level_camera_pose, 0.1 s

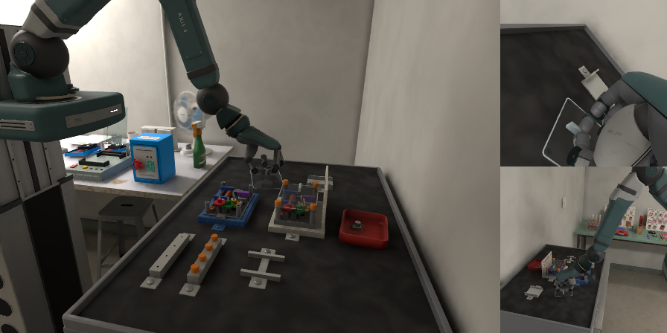R 45 297 765, 9 100 -4, 100 -9 -3, 0, tips 17 38 106, 19 53 108, 7 44 64. Base. Camera 315, 0 33 94, 100 -1 0
R511574441509600496600491497000t500500500i500500500m500500500 B500500500

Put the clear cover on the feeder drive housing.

R511572441t502513493i503487491
